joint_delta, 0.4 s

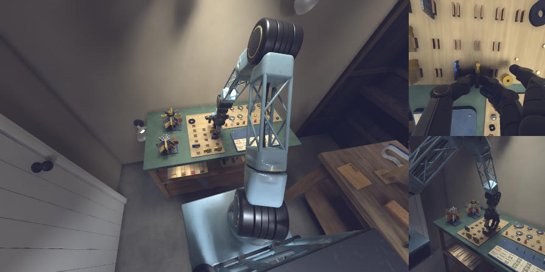R joints 21 43 13 111 -3 22 -3, 688 -86 68, 10 11 -99, 99 -11 9, 3, tips 0 -14 176, 30 79 178, 0 13 178, -30 19 178. Torso joints 559. Camera 13 183 903, 60 -16 -79, -26 -97 0

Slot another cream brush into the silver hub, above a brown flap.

R431386510541524561565497t500511495i500500500m500485494r500500500
